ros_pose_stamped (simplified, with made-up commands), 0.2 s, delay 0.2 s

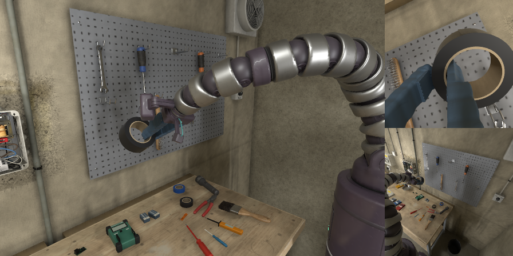R 670 409 379, 82 2 -57, 11 97 20, 22. Camera 21 874 595, 66 -71 -24, -73 -68 0
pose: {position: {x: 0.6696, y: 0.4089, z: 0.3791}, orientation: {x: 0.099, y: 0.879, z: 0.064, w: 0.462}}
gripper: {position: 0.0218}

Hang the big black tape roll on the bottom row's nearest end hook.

pose: {position: {x: 0.7059, y: 0.4189, z: 0.4628}, orientation: {x: 0.105, y: 0.831, z: 0.075, w: 0.541}}
gripper: {position: 0.0085}
